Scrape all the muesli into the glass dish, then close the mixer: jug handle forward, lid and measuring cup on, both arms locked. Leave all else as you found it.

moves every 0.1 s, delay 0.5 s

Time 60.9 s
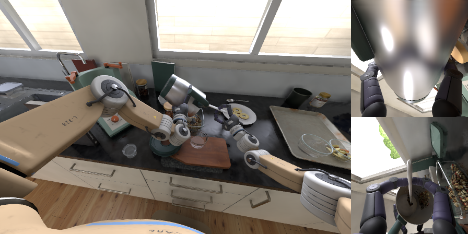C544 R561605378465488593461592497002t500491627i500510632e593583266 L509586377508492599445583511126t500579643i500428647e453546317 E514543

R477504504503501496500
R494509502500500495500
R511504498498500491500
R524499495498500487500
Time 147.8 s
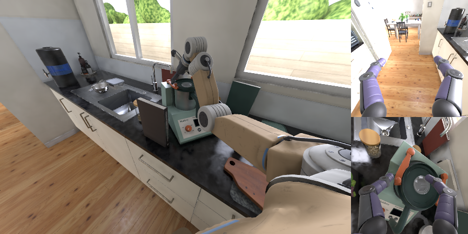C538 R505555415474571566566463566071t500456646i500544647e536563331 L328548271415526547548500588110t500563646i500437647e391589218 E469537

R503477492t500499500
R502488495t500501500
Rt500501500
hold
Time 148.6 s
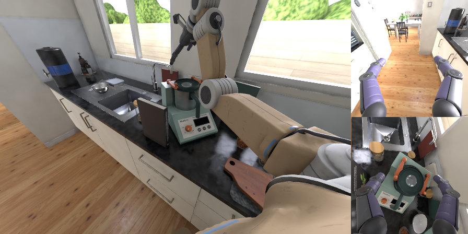C538 R508527407474571566566463566110t500436646i500563647e535541333 L328548271415526547548500588110t500563646i500437647e391589218 E469537

hold
hold
hold
hold
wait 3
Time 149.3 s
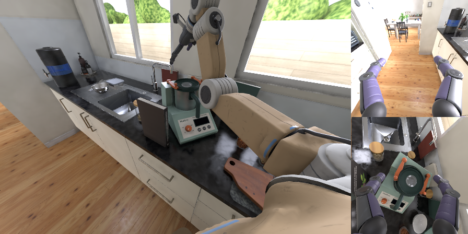C538 R507526407474571566566463566110t500437646i500563647e535541333 L328548271415526547548500588110t500563646i500437647e391589218 E469537

hold
hold
hold
hold
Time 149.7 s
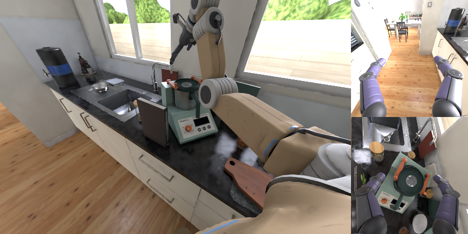C538 R507526407474571566566463566110t500437646i500563647e535541333 L328548271415526547548500588110t500563646i500437647e391589218 E469537

hold
hold
hold
hold
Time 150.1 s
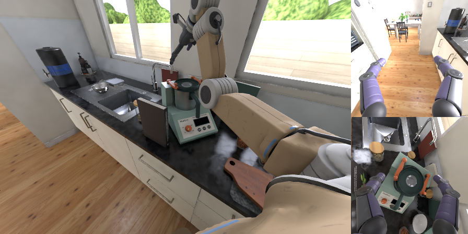C538 R507526407474571566566463566110t500437646i500563647e535541333 L328548271415526547548500588110t500563646i500437647e391589218 E469537

done
